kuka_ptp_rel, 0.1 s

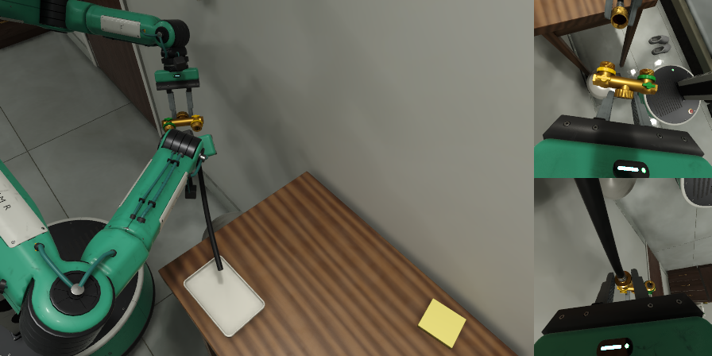R joints 7 72 -32 120 77 -39 -36, 480 -301 134, 39 54 -74, -89 44 -15, 30. L joints 56 4 -71 75 -100 79 -58, 530 -156 124, -28 -43 -86, -86 50 3, 33. Torso joints 705. Camera 183 -947 891, 39 48 -78, 77 -63 0

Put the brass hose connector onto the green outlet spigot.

R: PTP_REL {A1 -2.04, A2 -2.28, A3 0.71, A4 2.65, A5 -12.94, A6 -1.35, A7 6.64}
R: GRIP(17.1)
L: PTP_REL {A1 0.27, A2 0.51, A3 0.05, A4 -0.21, A5 0.55, A6 0.66, A7 -1.65}
L: GRIP(17.4)
